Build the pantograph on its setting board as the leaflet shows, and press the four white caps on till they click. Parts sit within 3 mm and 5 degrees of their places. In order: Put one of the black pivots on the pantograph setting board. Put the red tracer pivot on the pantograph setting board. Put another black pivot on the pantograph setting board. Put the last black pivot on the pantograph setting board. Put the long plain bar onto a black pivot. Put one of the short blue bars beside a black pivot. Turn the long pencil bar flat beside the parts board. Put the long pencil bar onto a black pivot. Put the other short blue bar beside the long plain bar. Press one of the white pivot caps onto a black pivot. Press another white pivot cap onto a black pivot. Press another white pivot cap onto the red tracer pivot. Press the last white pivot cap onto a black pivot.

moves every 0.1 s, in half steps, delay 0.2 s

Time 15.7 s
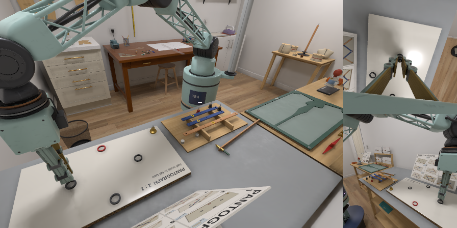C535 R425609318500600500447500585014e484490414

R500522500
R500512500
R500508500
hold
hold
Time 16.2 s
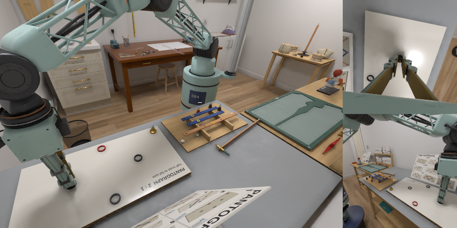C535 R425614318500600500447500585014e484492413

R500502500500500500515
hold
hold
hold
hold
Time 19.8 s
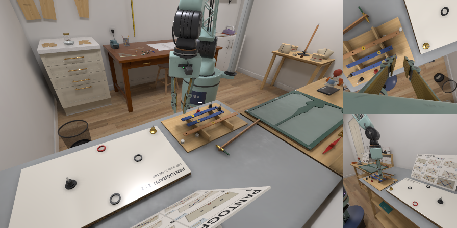C535 R519599405498600498400498494029e540416468

R575504569503474497500
R570508567503478497500
R559516556502482495500
R547522543504484494500
R531526529505488496500
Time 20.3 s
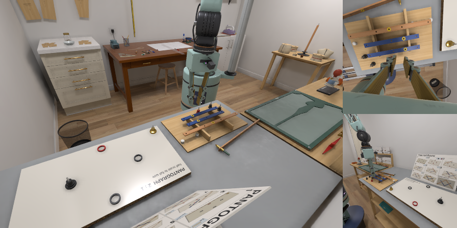C535 R538601423498600498404498473029e550411476

R520526514503494497500
R508520506
R503512501
R500506500
hold
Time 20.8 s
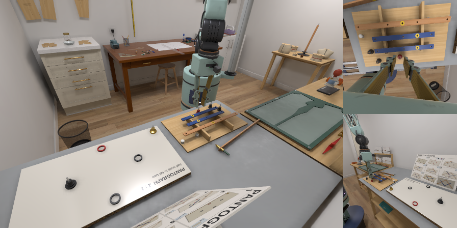C535 R543607428499600500405499467029e551413472

hold
hold
hold
R500508500
R500518500
R500528500
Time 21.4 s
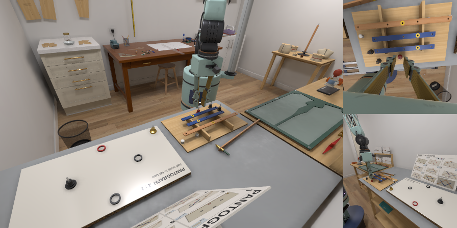C535 R543607428500600500405500468029e550413470

R500534500
R499532498
R500524500
R499514503
R500510500
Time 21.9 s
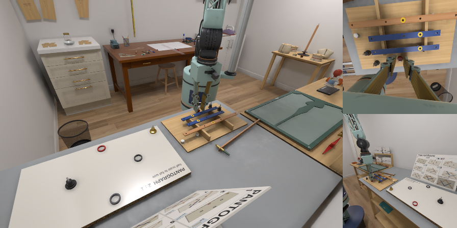C535 R543615427500600500405500468029e549418461

R500504500
hold
R500498500500500500470
R500500500
hold
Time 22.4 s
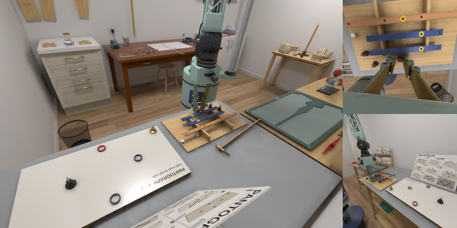C535 R543616428500600500405500468029e548418460

hold
hold
hold
hold
hold
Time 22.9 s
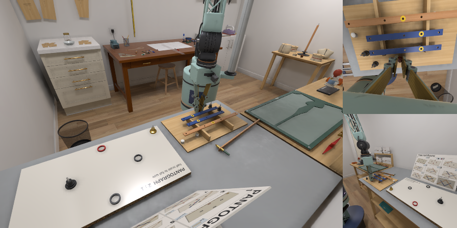C535 R543616428500600500405500468014e548418460

R500488500
R500474500
R500458500
R497450499
R489448491
R474456481
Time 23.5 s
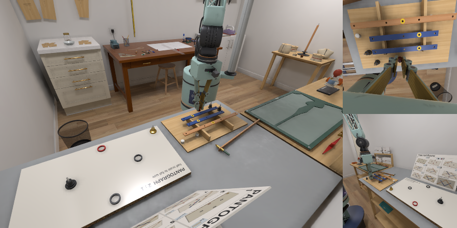C535 R543608428500600500405500468014e550414470

R450470464
R428480451
R414492441
R410496440
R407500439
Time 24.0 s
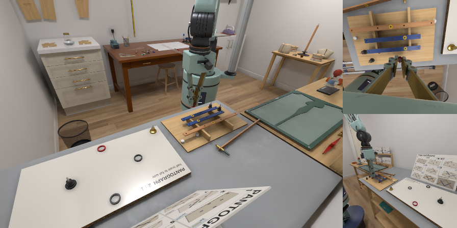C535 R528600418502600501405502467014e543413473

R407500439
R407502439
R407502439
R406502437
R407502439
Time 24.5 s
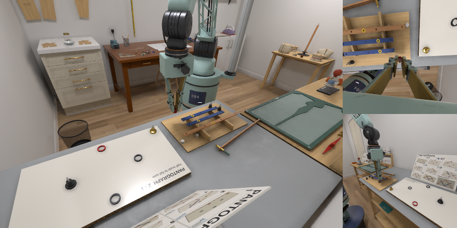C535 R504600402502600501405502467014e530419464

R409504438
R409502438
R407502439
R407502439
R407504439
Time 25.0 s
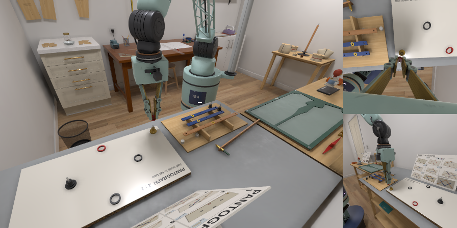C535 R480600386502600501405502468014e517428455

R406504437
R407504439
R409504438
R411506440
R415510443
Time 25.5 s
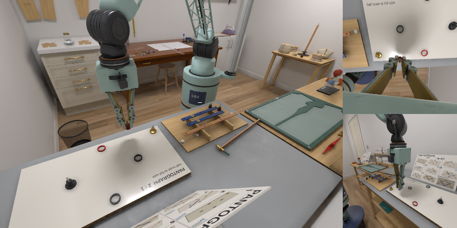C535 R455600369502600502405502468014e503441445

R425516450
R439520460
R457524473
R473524482
R488522489
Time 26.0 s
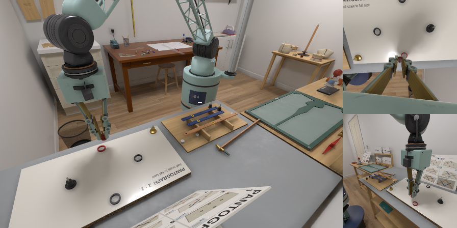C535 R437603358501600501405502468014e492453437

R496514495
hold
hold
hold
hold
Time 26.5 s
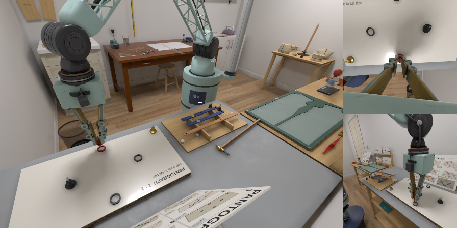C535 R436607356500600500405500468014e491455436

R500502500
hold
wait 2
R500508500
R500514500
R500522500
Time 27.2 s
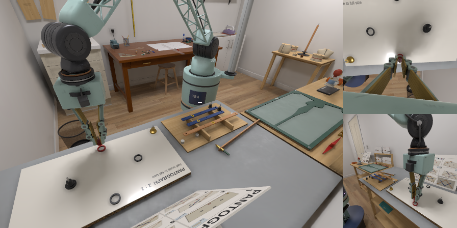C535 R436607356500600500405500468014e491456436

R500522500
R500522500
R500518500
R500512500
R500508500
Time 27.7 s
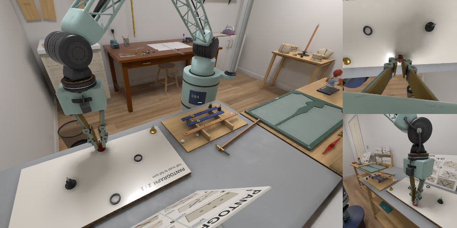C535 R435613356500600500405500468014e490458434

hold
hold
hold
R500500500500500500515
hold
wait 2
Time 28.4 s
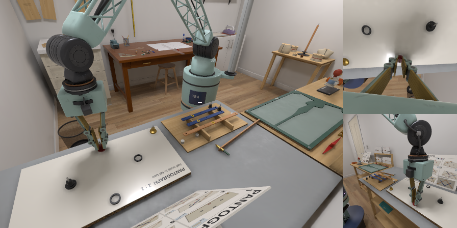C535 R435614356500600500405500468015e490459434

hold
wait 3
R500490500
R500476500
R500458500
R503450501
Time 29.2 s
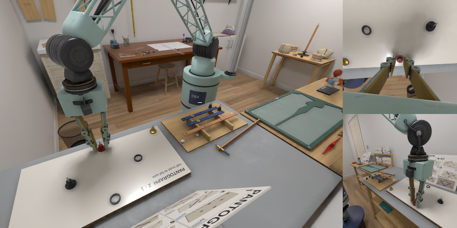C535 R435613356500600500405500468029e490457435

R517452511
R536462524
R558472539503500501500
R575482550504500501500
R586490559506500500500
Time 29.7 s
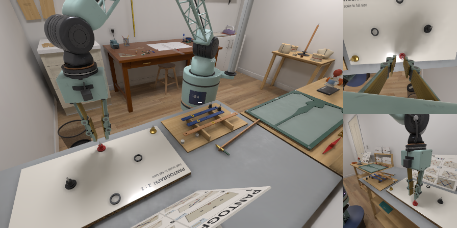C535 R441601360499600500405499468029e497447441

R589494560506500500500
R591498562508500499500
R589498562508500499500
R590500560508500499500
R591500562
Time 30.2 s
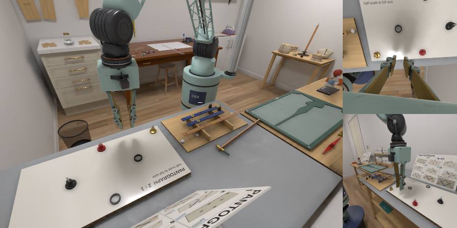C535 R464599376497600503405498468029e512434449

R589500560508500497500
R589500560508500497500
R590500560508500497500
R591500562508500497500
R589500562508500497500
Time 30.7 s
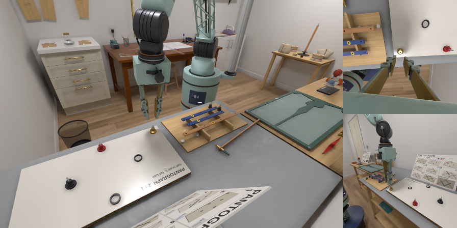C535 R491599393495600507405498467029e526424457

R589500560508500497500
R589500560508500497500
R590500560508500497500
R590500560508500497500
R591500562508500497500
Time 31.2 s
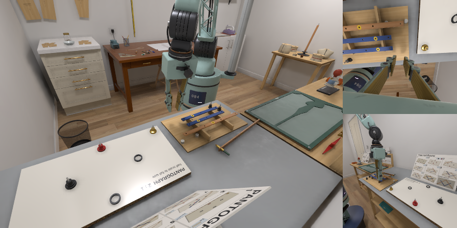C535 R512599408494599510406498467029e539418464

R591500562508502497500
R589500560508502497500
R589502560508500497500
R589502560507500495500
R589504560507500495500
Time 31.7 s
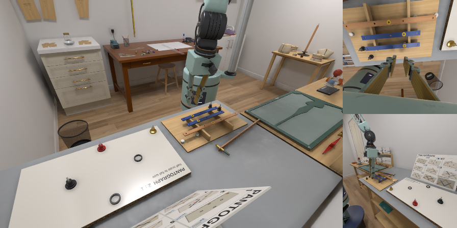C535 R537599424492599514406497467029e553413471

R583508556507502495500
R573514547507502495500
R558518539
R541522528
R525524517
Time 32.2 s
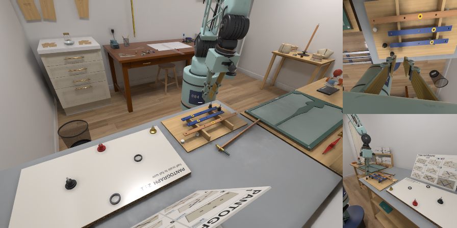C535 R558601439491598518406497467029e565411473

R513520506
R504512501503500497500
R499506498
hold
hold
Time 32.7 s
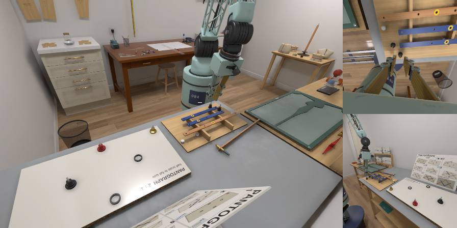C535 R563606442492598519406499467029e567414469

hold
hold
R500508500
R500518500
R500530500
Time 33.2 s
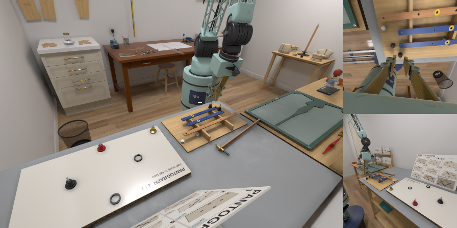C535 R563607442493598520406500467030e566414468

R500536500
R501534497
R500526500
R500516500
R500508500
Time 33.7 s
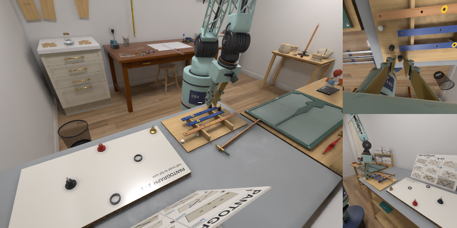C535 R563615442493598520406500467029e567419458

R500502500
hold
hold
R500500500500500500470
hold
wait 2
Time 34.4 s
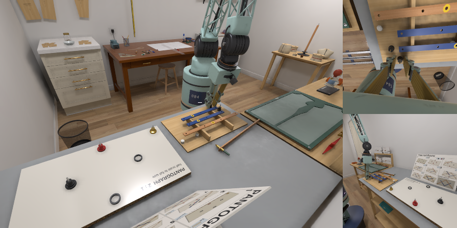C535 R563616442493598520406500467029e567420457

hold
hold
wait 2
R500490500
R500476500
R500456500
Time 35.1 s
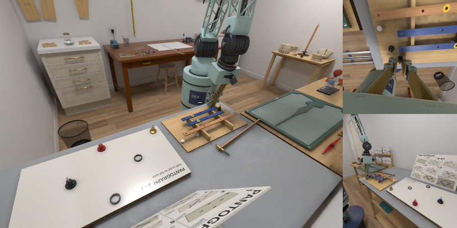C535 R563616442493598520406500467014e567419458

R499446498
R490448489
R476458474
R456470454
R441480434
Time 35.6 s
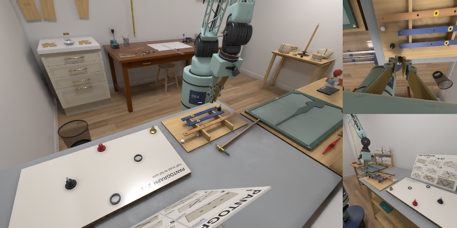C535 R562604440493598519406500467014e564412471

R431490422
R425496418
R424500416
R424500416
R424502416
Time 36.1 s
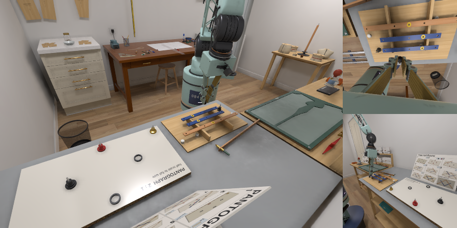C535 R545600422495598521405503468014e554416463

R424502416
R424502416
R425502418
R424502416
R423502417
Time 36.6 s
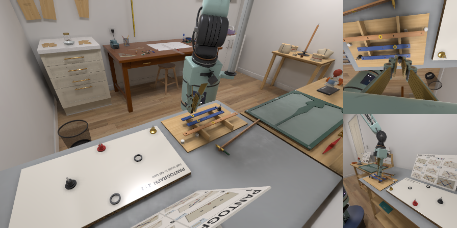C535 R525599400495598521405502467014e543424451

R423504417
R423504419
R424502416
R424502416
R424504416
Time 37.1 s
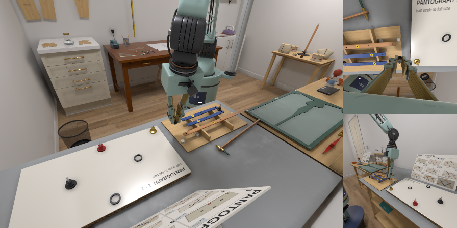C535 R505600378495598521405502467014e532435439

R424504416
R425506418
R429510423
R437516433
R449520444
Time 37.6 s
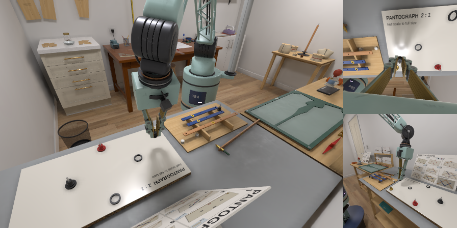C535 R485600356495598521405502467014e521449427

R463526460
R476526474
R487522487
R494514496
hold
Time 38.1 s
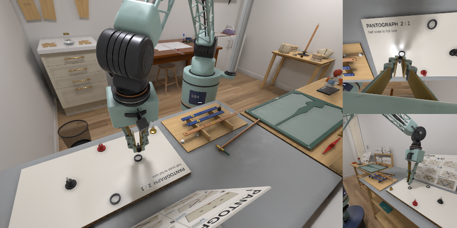C535 R475605345494598521406501467014e516458420

R500502500
hold
hold
hold
R500508500
R499516503
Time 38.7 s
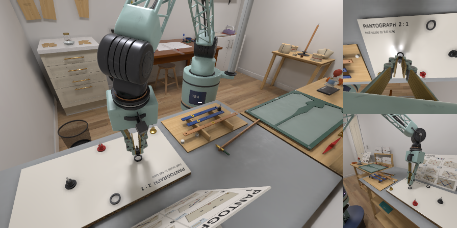C535 R475606345493598520406500467014e516458420

R499522503
R499522503
R500522500
R500520500
R500514500
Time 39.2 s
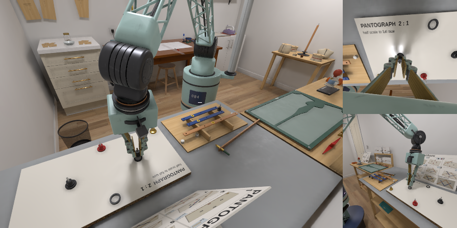C535 R474611345493598520406500467014e515461418

R501510502
hold
hold
R501500502
R501488502
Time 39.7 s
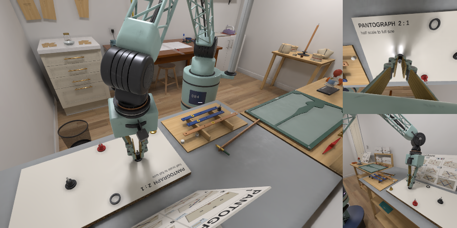C535 R474612345493598520406500467014e515461418

R501474502
R500466500
R500474500
R500486500
R499494498
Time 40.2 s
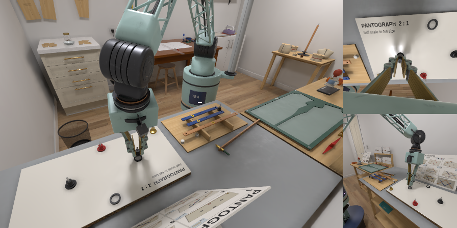C535 R475607345493598519406500467014e516458420

hold
hold
hold
hold
R500508500
R498516501
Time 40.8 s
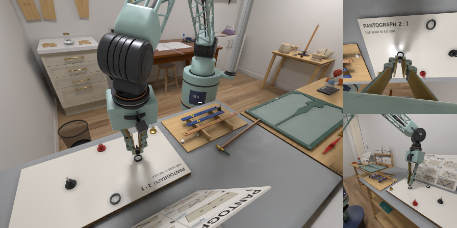C535 R474606345493598520406500467014e516458420

R498522501
R500524500
R500524500
R500522500
R501514502
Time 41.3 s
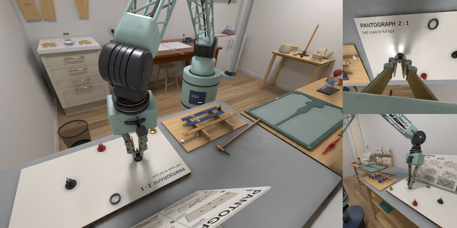C535 R474612345493598520406500467014e515461418

R501510502
hold
hold
R500498500
R501488502
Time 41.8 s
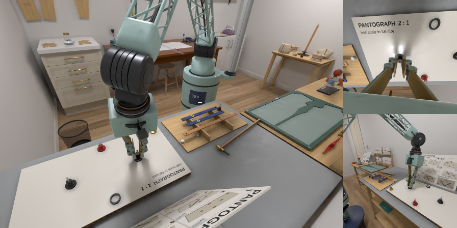C535 R474612345493598520406500467014e515461418

R501474502
R500466500
R500474500
R500486500
hold
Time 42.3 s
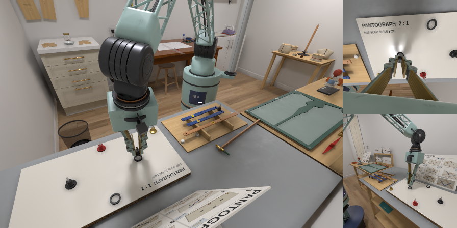C535 R474606345493598519406500467014e516458420

R500498500
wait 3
R500508500
R500516500
R500522500
R498524501
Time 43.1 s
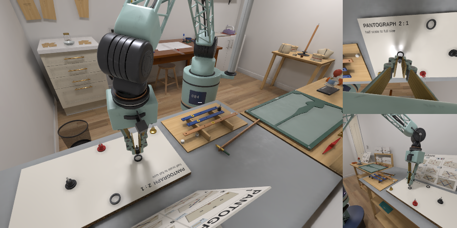C535 R474607346493598520406500467014e516459420

R498524501
R500522500
R500514500
R500510500
hold
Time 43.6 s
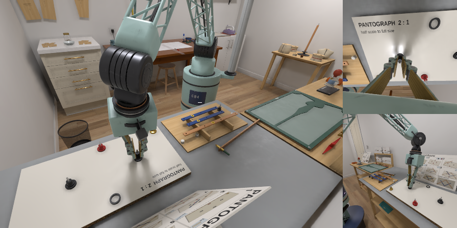C535 R474612345493598520406500467014e515461418

hold
R500500500
R500488500
R501474502
R501466502
R500474500
R500486500
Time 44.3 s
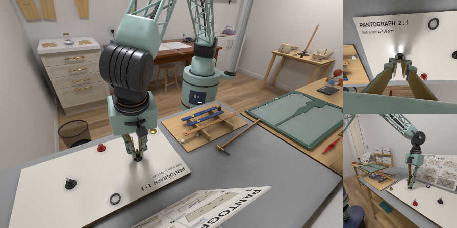C535 R474609346493598519406500467014e516458420

R500494500
hold
hold
hold
hold
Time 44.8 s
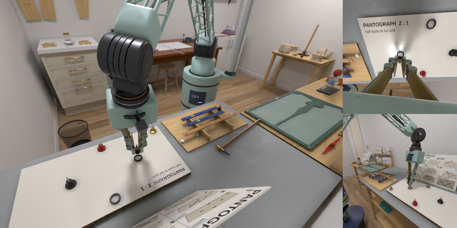C535 R474606346493598520406500467014e516458421

R499508498
R501516497
R501524497
R501524497
R499522498
R500520500
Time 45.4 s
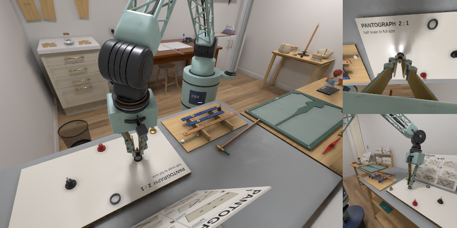C535 R474610345493598520406500467014e516460419

R500514500
R500510500
hold
hold
R501498502
